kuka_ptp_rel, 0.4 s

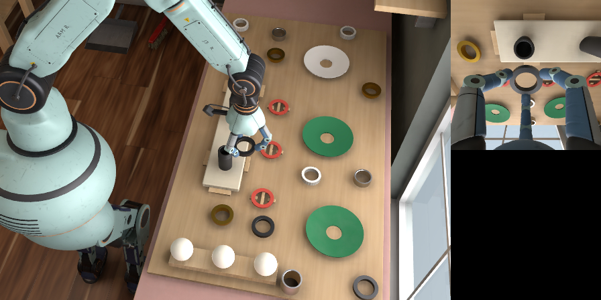R joints 78 36 107 13 36 -61, 81 -477 133, 0 0 -100, 89 -46 0, 51, tips 0 -33 146, 30 17 146, -29 17 146. Torso joints 283. Base. Camera -686 -619 1187, 57 14 -81, 23 -97 -1

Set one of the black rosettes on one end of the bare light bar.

PTP_REL {A1 -0.43, A2 -2.80, A3 7.12, A4 1.49, A5 -4.27, A6 -1.37}
GRIP(36.5)
